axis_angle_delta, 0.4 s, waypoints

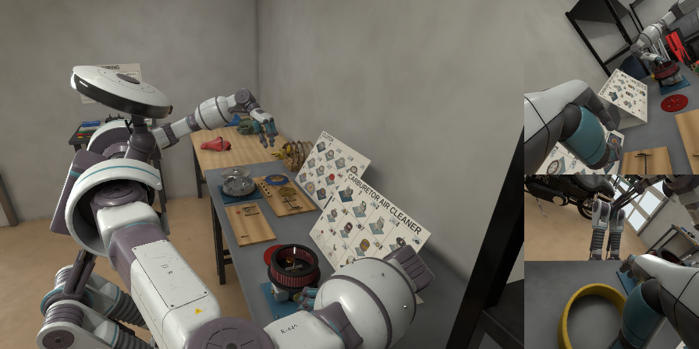R 530 -468 78, -1 0 -100, -67 74 0, 119, tips 21 -42 132, 30 158 132, 6 158 134. L 652 327 289, 13 -36 -92, -30 87 -38, 12, tips 22 -35 153, 23 -81 155, 9 -54 92. Base. Camera 166 -925 774, 31 85 -43, 94 -35 -1

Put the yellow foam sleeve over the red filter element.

right position: 0.5 -0.2 -2.5; rotation: 0.82 -0.55 -0.13 0.8; thumb: 0.0 0.0 0.0; index: 0.0 -0.1 0.1; middle: 0.0 0.0 0.0
left position: 0.1 0.1 0.1; gripper: 1.3; thumb: 0.0 0.0 0.0; index: 0.0 0.0 0.0; middle: 0.0 0.0 0.0
base: -0.1 0.0 0.0
